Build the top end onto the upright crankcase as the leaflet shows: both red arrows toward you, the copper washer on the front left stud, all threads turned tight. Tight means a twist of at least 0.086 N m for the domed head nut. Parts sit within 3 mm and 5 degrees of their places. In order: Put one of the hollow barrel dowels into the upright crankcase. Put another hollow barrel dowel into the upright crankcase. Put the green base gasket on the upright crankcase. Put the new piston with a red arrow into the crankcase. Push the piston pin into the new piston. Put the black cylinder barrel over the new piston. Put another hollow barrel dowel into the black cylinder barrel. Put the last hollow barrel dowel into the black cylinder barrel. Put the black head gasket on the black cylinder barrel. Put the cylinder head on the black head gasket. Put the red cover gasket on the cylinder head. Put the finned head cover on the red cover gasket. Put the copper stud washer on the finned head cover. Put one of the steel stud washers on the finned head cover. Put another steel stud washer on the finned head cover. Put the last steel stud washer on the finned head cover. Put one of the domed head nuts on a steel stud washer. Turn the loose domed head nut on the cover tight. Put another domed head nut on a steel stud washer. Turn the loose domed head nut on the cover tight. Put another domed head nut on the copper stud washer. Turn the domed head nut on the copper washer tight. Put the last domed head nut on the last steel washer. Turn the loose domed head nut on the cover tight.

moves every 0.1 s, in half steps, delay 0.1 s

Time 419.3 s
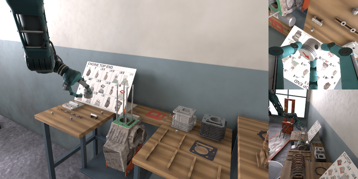C518 R434581476545580539423513563051t500459653i527516652m475515654e418524404

R460528487529548535500t500516496m518489492
R454530489527548537500t500520495
R452530485523550537500
R450528479517554536500
R447526471511556534500t500507500m504498497
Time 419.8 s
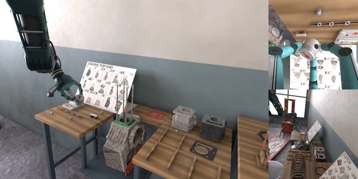C518 R423588472537584539460477588050t500459652i527516653m476514654e418524404

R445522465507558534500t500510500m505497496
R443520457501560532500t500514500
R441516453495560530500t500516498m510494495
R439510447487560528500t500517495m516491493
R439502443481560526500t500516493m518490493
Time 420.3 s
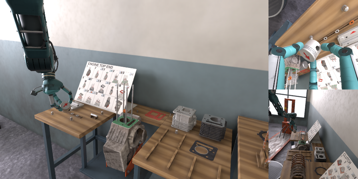C518 R408594461530593522518472594051t500463654i527516653m471517653e418524404

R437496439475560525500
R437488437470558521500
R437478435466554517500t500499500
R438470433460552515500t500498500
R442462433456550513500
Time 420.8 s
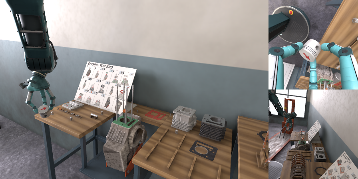C518 R391591443515598486566501575051t500460653i527516653m474515653e418524404

R447454439454550509500t500508499
R457450453456548507500t500516497
R467452473462550505500t500524495
R480456496470554505500
R490460518476558503500
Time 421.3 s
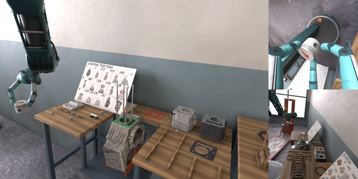C518 R378579431493586450590527534050t500459653i527516653m476514652e419524404

R501468544484560502500t500507498
R509474562490564502500t500508497
R520478574496566500500t500510496
R528478581498566500500t500515495
R542478585500566500500t500519495
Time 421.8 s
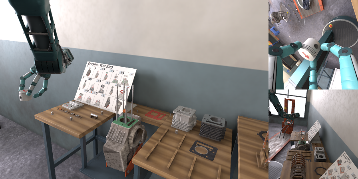C518 R379571445463580453593529477051t500459653i527516653m476514652e427526403

R556478587500566502500t500522494
R574478580502564502500
R590476570502560502500
R605472556502552500500
R615470541500546500500
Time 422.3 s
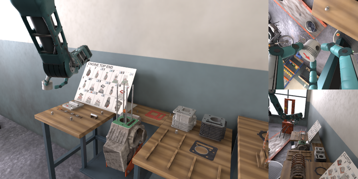C518 R397565466442579481565531431050t500463652i527516653m472516653e436528400

R623470525500542500500
R628472509500538500500
R630472497500536500500
R628472487500534500500
R628472479500534500500
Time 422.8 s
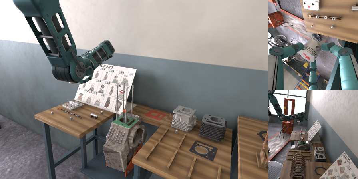C518 R430558471439579503536531412050t500464652i527516653m472516653e447530394

R625472471500534500500
R625474463500536498500
R623476457500536498500
R619480447500536500500
R615484441498536500500
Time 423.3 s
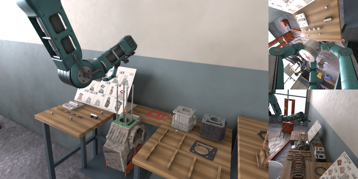C518 R463551463443579523506532405050t500464652i527516653m472516653e455531386

R601490442498534500500
R583494446500528500500
R561500455500522500500
R543504467498516498500
R524508481498508498500
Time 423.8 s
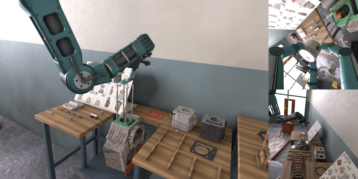C518 R485549450451579537481532407050t500464652i527516653m472516653e459533377

R510508492500504500500
hold
R500500500500500500500
hold
R500500500
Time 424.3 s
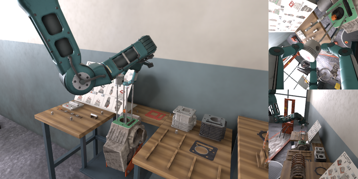C518 R487550448452579538478532408050t500464652i527516653m472516653e459533376

R502500500
R512498504498498498500
R522498507496496496500
R534504511494494494500
R538512513494494494500
R528526509496496496500
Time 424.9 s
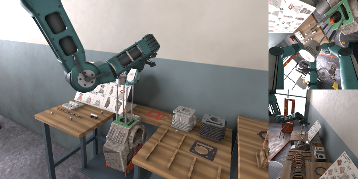C518 R492551449453581535481530406050t500464652i527516653m472516653e463531379

R512540504498498498500
R504556500
R500570498
R500580498
R500582500
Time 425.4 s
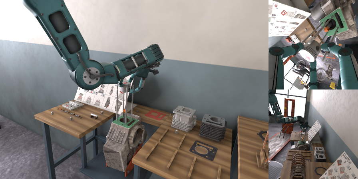C518 R495563451453582532484528405050t500464652i527516653m472516653e465530380

R500582500
R500578500
R500560500
R500544498
R500530498
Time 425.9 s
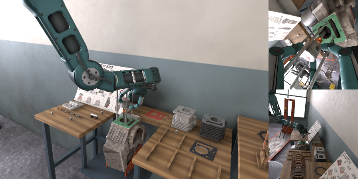C518 R495583451453582532484528405050t500464652i527516653m471516653e465530380

R500524500
R502522500
R502528498498500498500
R502528498
R500526500
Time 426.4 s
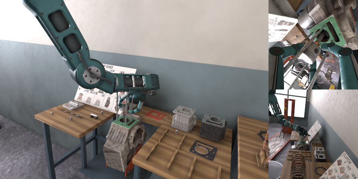C518 R495589450454582533484529406050t500465652i527516653m471517653e466529380

R498516500
R496510498
R496506500
hold
R496504500
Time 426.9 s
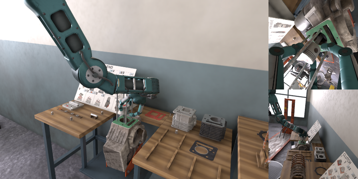C518 R496592450454583533484528406050t500465652i527516653m471517653e467529381

hold
Rt500497500m496502500
Rt500496500m493504500
Rt500495500m490506500
hold
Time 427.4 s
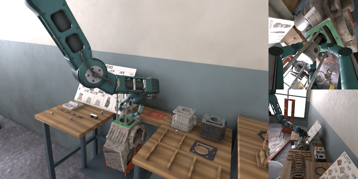C518 R496593450454583532484528405054t500462652i527516653m468519653e467529381

Rt500501500m500500499
Rm504498500
Rm505497500
Rt500503501
Rt500504501
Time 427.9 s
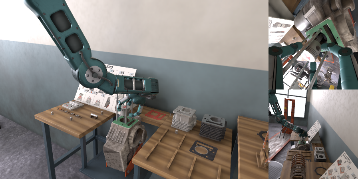C518 R495593450454583532484528405057t500461652i527516653m465520653e467529381

Rt500505501
Rt500505500
Rt500505499
Rt500504497
Rt500502496
R500498498t500501496
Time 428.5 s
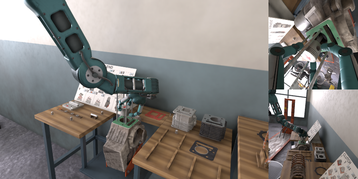C518 R496593451454583532484528405054t500463653i527516653m467519653e467529381

R500490498t500499498
R500478500t500499500
R500466500t500498503
R500450500
R500434500
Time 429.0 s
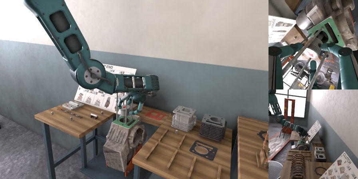C518 R496589450454583532484528405055t500462650i527516653m467519653e466530380

R500418502
R500412500
R500412500
R500420500
R498440500
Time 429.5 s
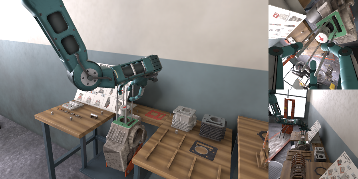C518 R496568450454583532484528405056t500461652i527516653m467519653e464531379

R498462500
R500482500
hold
hold
hold
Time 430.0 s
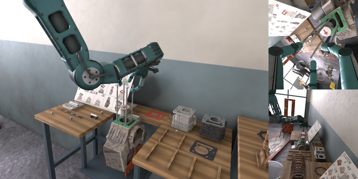C518 R495559450454583532484528405056t500461652i527516653m467519653e465530380

Rt500489500i516509500m490506499
Rt500483500i521512500m485509499
Rt500480500i523513499m482510499
Rt500482500i519511499m483510500
Rt500484500i517510500m484509500
Rt500483500i517510500m484509500
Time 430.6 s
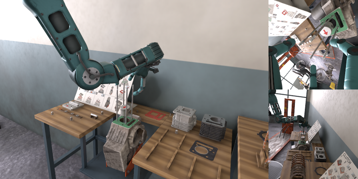C518 R495559450454583532484528405103t500439653i551529652m448530653e465530380

Rt500483500i515508500m484509500
Rt500487500i509505500
Ri506504500
hold
hold
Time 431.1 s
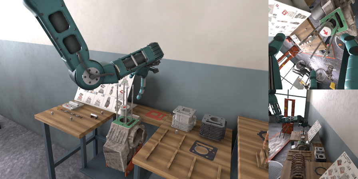C518 R495559450454583532484528405148t500416653i571541653m427542653e465530380

Rt500499500
R502498502500498496500t500509500i495497500m504497500
R506492504502494490500t500512500i490494500m509495500
R512484506501488478500t500511500i491495500m510494500
R520476510501482464500t500508499i491495499m509495499
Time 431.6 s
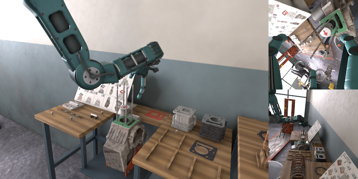C518 R496559451456584532487529405139t500424653i568539653m432539653e465530380

R526468515503476454500i491495499m509495499
R530462519503472446500t500505500i491495500m509495500
R534460519503470444500t500505500i490494500m511494500
R534460521503468444500t500507500i489494500m511494500
R533466523503466444500t500508500i490494500m510494500
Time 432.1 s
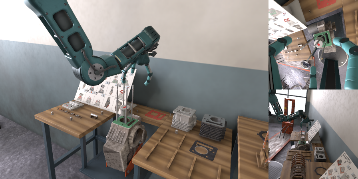C518 R504551455488595528520530407109t500434653i553531653m447530653e467528385

R531472525503464444500t500508500i490494500m510494500
R529478527501464444500t500508500i490494497m510494496
R527482529501462446500t500508500i490494492m510494492
R523488533501462446500t500509500i490494488m510494487
R519494534501460446500t500511498i489494487m511494488
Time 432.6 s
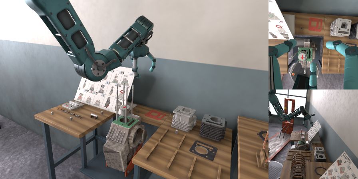C518 R513543461526591532559511420075t500446652i537521649m464521649e467526390

R513496536501460448500t500512493i490494492m510494492
R509496538501458448500t500512489i491495496m509495497
R503496540499458448500t500512487
R497498540499456450500t500511491i495497500m505497500
R489500540499456450500t500508495i496498500
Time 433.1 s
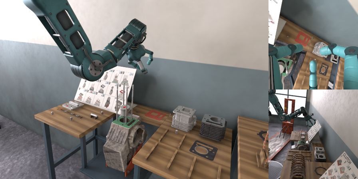C518 R517542471551572547582477447040t500466641i522513637m478512637e463527392

R485500540499456450500t500506499
R479498540499454452500t500505500
R473500541497454452500t500505500
R467504539497454454500t500504499i498499499m502499499
R461506539497452454500i500500499m500500499
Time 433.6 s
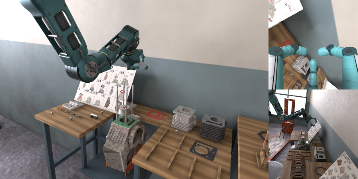C518 R513541483555549568578440481028t500477637i518511637m481511637e458528392

R457508537497452454500t500501500
R453512535495452454500i501501500m499500500
R449516531495450454500
R445520527495450456500
R441526523495450456500
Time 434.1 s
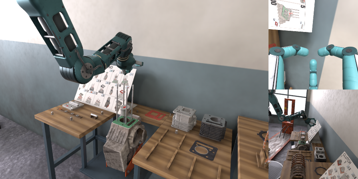C518 R501543493537532587548413512026t500479637i518511636m482511636e454530391

R438528521495450456500
R436532515493448458500
R434536511493448458500
R434542508493448458500
R434546504493448458500
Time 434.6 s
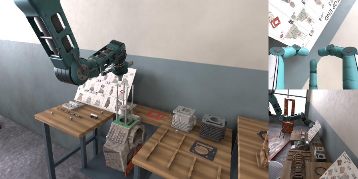C518 R483551498505528596502404528026t500479637i519511636m482511636e451531390

R436548499493450460500
R438552493493448460500
R440554489491448460500
R442558485491448460500
R446560481491448460500
